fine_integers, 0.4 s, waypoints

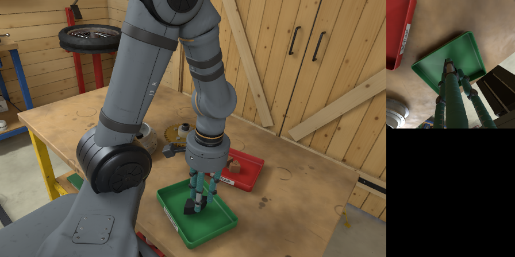R 390 50 906, 0 0 -100, -9 -100 0, 38. Camera -22 -221 1443, 67 51 -54, 65 -76 8
38977,5034,90636,-31354,1452,-43,3752

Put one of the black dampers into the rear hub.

39888,7440,98047,-31432,-685,-1116,0
